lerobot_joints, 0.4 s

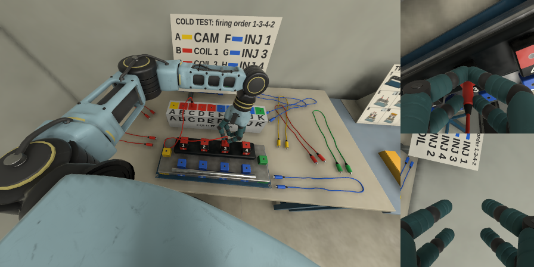R joints 72 97 -56 114 144 -36 -51, 510 -290 1238, 70 69 -21, 8 21 97, 30, tips 19 -23 131, 19 23 131, -19 23 131, -19 -23 131. L joints 84 20 -90 89 100 -97 150, 404 39 940, -30 5 -95, -17 -99 0, 0, tips 19 5 129, 19 -4 130, -19 -10 131, -19 12 130. Torso joints 703. Base. Head 25 58. Camera 115 27 1389, 48 22 -85, 42 -91 0
{"right_j1.pos": 71.9, "right_j2.pos": 96.8, "right_j3.pos": -56.2, "right_j4.pos": 114.5, "right_j5.pos": 144.3, "right_j6.pos": -35.7, "right_j7.pos": -50.5, "right_grip.pos": 27, "right_thumb_x.pos": 18.6, "right_thumb_y.pos": -23.4, "right_thumb_z.pos": 130.9, "right_index_x.pos": 18.6, "right_index_y.pos": 23.1, "right_index_z.pos": 131.2, "right_middle_x.pos": -18.6, "right_middle_y.pos": 23.1, "right_middle_z.pos": 131.2, "right_ring_x.pos": -18.6, "right_ring_y.pos": -23.1, "right_ring_z.pos": 131.2, "left_j1.pos": 83.7, "left_j2.pos": 20.0, "left_j3.pos": -89.5, "left_j4.pos": 89.4, "left_j5.pos": 99.6, "left_j6.pos": -97.1, "left_j7.pos": 150.5, "left_grip.pos": 0, "left_thumb_x.pos": 18.6, "left_thumb_y.pos": 5.4, "left_thumb_z.pos": 129.0, "left_index_x.pos": 18.6, "left_index_y.pos": -3.7, "left_index_z.pos": 129.9, "left_middle_x.pos": -18.6, "left_middle_y.pos": -10.4, "left_middle_z.pos": 130.5, "left_ring_x.pos": -18.6, "left_ring_y.pos": 12.5, "left_ring_z.pos": 130.4, "t1.pos": 703.5, "forward.pos": 0.0, "left.pos": 0.0, "turn_left.pos": 0.0, "pan.pos": 24.6, "tilt.pos": 58.1}

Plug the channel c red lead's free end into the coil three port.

{"right_j1.pos": 71.9, "right_j2.pos": 96.5, "right_j3.pos": -56.1, "right_j4.pos": 114.1, "right_j5.pos": 144.0, "right_j6.pos": -35.8, "right_j7.pos": -50.4, "right_grip.pos": 27, "right_thumb_x.pos": 18.6, "right_thumb_y.pos": -23.1, "right_thumb_z.pos": 130.2, "right_index_x.pos": 18.6, "right_index_y.pos": 22.7, "right_index_z.pos": 131.3, "right_middle_x.pos": -18.6, "right_middle_y.pos": 22.7, "right_middle_z.pos": 131.3, "right_ring_x.pos": -18.6, "right_ring_y.pos": -22.7, "right_ring_z.pos": 131.3, "left_j1.pos": 82.3, "left_j2.pos": 19.6, "left_j3.pos": -90.4, "left_j4.pos": 88.1, "left_j5.pos": 98.2, "left_j6.pos": -95.8, "left_j7.pos": 149.4, "left_grip.pos": 0, "left_thumb_x.pos": 18.6, "left_thumb_y.pos": -19.6, "left_thumb_z.pos": 112.7, "left_index_x.pos": 18.6, "left_index_y.pos": 32.6, "left_index_z.pos": 98.1, "left_middle_x.pos": -18.6, "left_middle_y.pos": 28.9, "left_middle_z.pos": 99.7, "left_ring_x.pos": -18.6, "left_ring_y.pos": -26.8, "left_ring_z.pos": 100.6, "t1.pos": 703.2, "forward.pos": 0.0, "left.pos": 0.1, "turn_left.pos": 0.0, "pan.pos": 24.6, "tilt.pos": 58.1}
